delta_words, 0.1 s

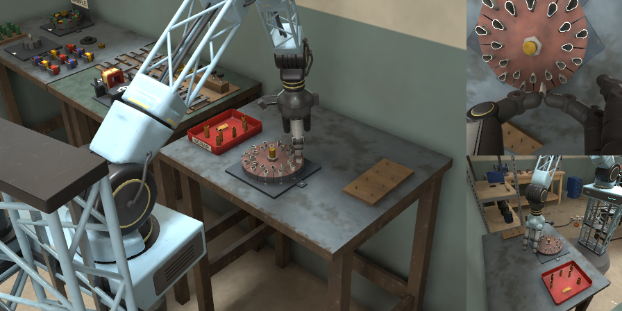R 127 916 1457, 5 100 -2, 5 1 100, 3, tips 0 -17 159, 30 95 176, 0 10 161, -30 95 176. Camera 1814, -4 54 84, 100 7 0

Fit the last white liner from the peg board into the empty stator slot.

R right 3 down 4 tipleft 3 close 3t500509495i500500500m500487492r500500500
